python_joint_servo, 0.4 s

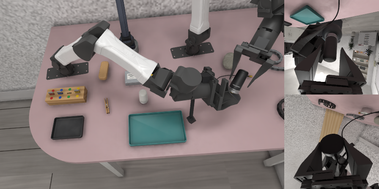R joints 54 52 64 -15 52 -36, 399 304 134, -4 99 -16, -87 -11 -48, 64. L joints -28 -12 111 54 37 -61, 372 336 186, 61 -58 -54, 71 70 5, 55. Camera 668 12 710, -50 2 -87, 15 99 -7
right.servo_j([0.937, 0.911, 1.115, -0.257, 0.911, -0.626])
right.gripper.move(0.064)
left.servo_j([-0.482, -0.201, 1.943, 0.934, 0.652, -1.062])
left.gripper.move(0.055)

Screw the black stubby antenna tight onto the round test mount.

right.servo_j([0.937, 0.911, 1.115, -0.257, 0.911, -0.625])
right.gripper.move(0.059)
left.servo_j([-0.476, -0.275, 2.023, 0.706, 0.865, -0.040])
